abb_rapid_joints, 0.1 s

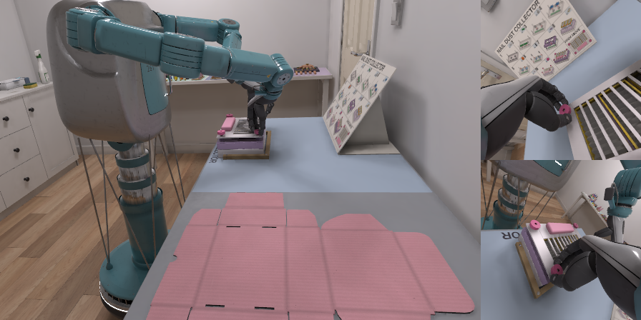R joints 85 27 -94 70 120 -71 -86, 488 -99 91, 0 -1 -100, -50 87 -1, 17, tips 14 31 124, 24 64 125, 7 63 124. L joints 90 29 -108 113 38 -81 106, 485 100 92, 0 0 -100, -99 -16 0, 17, tips 15 -32 123, 24 -63 125, 6 -64 125. Torso joints 299. Base. Camera 564 -1113 418, -13 91 -39, 99 11 -6
T_ROB_R: MoveAbsJ [84.7,26.7,-94.0,70.2,119.9,-71.1,-85.7], vmax, fine, tool0;
T_ROB_R: g_MoveTo 17.5;
T_ROB_R: Set_thumb [14.5,31.1,123.9];
T_ROB_R: Set_index [23.9,63.7,125.1];
T_ROB_R: Set_middle [6.5,63.4,124.4];
T_ROB_L: MoveAbsJ [90.4,28.6,-107.8,113.3,38.1,-81.1,105.7], vmax, fine, tool0;
T_ROB_L: g_MoveTo 16.6;
T_ROB_L: Set_thumb [15.3,-31.7,123.5];
T_ROB_L: Set_index [24.0,-63.0,125.3];
T_ROB_L: Set_middle [5.5,-63.7,124.9];
Set_torso [298.9];
Set_base [0.0,0.0,0.0];

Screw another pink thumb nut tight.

T_ROB_R: MoveAbsJ [85.4,35.1,-96.7,84.3,113.7,-52.6,-60.4], vmax, fine, tool0;
T_ROB_R: g_MoveTo 3.2;
T_ROB_R: Set_thumb [16.5,39.1,121.9];
T_ROB_R: Set_index [22.9,60.7,124.1];
T_ROB_R: Set_middle [6.5,61.4,124.3];
T_ROB_L: MoveAbsJ [93.8,35.1,-112.0,114.8,37.1,-60.6,85.2], vmax, fine, tool0;
T_ROB_L: g_MoveTo 2.0;
T_ROB_L: Set_thumb [16.3,-41.7,120.5];
T_ROB_L: Set_index [23.0,-55.1,123.3];
T_ROB_L: Set_middle [6.5,-56.7,122.9];
Set_torso [300.0];
